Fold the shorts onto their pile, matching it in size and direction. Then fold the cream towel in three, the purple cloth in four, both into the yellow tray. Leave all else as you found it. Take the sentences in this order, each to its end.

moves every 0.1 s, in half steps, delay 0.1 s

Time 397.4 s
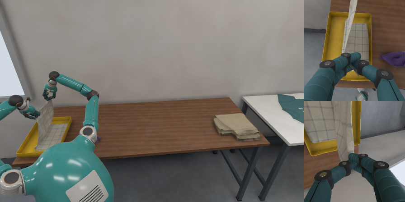C531 R295694578452587512412454487000t500496645i512497645m488504648e386684572 L301694519495585552599500510000t500502644i512504644m488495648e257678442

R517520502498500493500 L517518502493500499500
R517522502498500493500 L517520502493500499500
R517520502498500493500 L519522503493500499500
R516520501498500493500 L519522503492500500500
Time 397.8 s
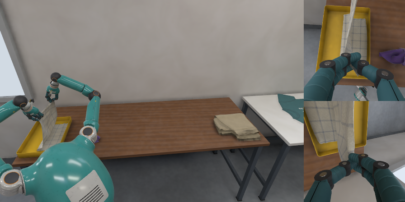C531 R299698579456589511410458488000t500496645i512497645m488504648e389685572 L305698520495588548599500510000t500502644i512504644m488495648e258678445

R516520501497500492500 L517520502492500500500
R517520502497500492500 L517520502493500499500
R517522502498500493500 L516520504493500499500
R517520502498500493500 L516520504493502499500
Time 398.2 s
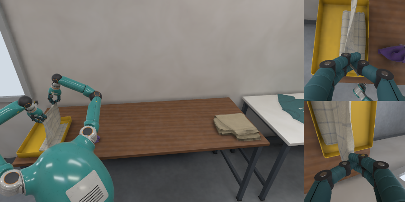C531 R303703579462592509408463489000t500496645i512497645m488504648e391686573 L309703520495590542599500511000t500502644i512504644m488495648e261678449

R510512501 L511512502
L503504500499500499500
L500500500
hold
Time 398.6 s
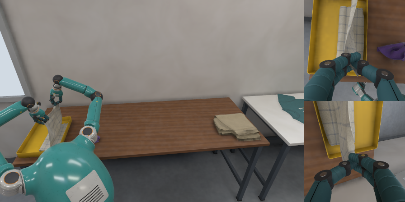C531 R305705579464593509407465489000t500496645i512497645m488504648e392687573 L311706520496592539600500510000t500502644i512504644m488495648e262679451

hold
hold
hold
hold
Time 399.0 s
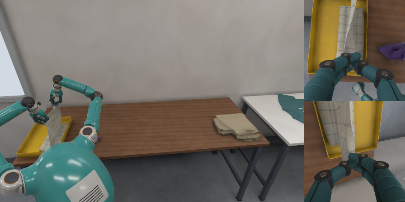C531 R305705579464593509407465489000t500496645i512497645m488504648e392687573 L311705520496592539599500510000t500502644i512504644m488495648e262679451

hold
hold
R507508501500500497500 L507508501497500500500
R514516502500500494500 L514516502494500500500
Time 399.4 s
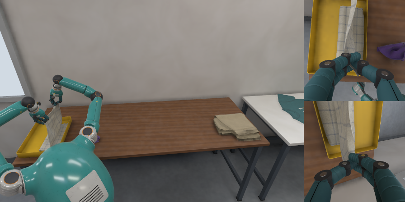C531 R305705579464593509407465489000t500496645i512497645m488504648e392687573 L311705520496592539599500510000t500501644i512504644m488496648e262679451

R517520505498500493500 L516518504492500500500
R516518504498500493500 L514518502493500499500
R513518501500498494500 L514520502493500499500
R513518501500498494500 L514520502493500499500
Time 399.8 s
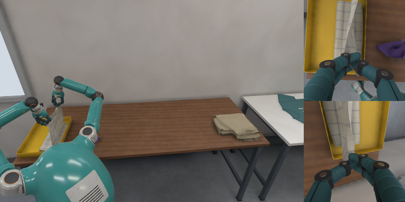C531 R308709580469595508405470489000t500496645i512497645m488504648e394688574 L314709521497594535599500510000t500501644i512504644m488496648e264680454

R513520504498500493500 L513520504492500500500
R513520504500500492500 L511520502492500500500
R513522501500500492500 L511520502493500499500
R513522501498500493500 L514522502493500499500
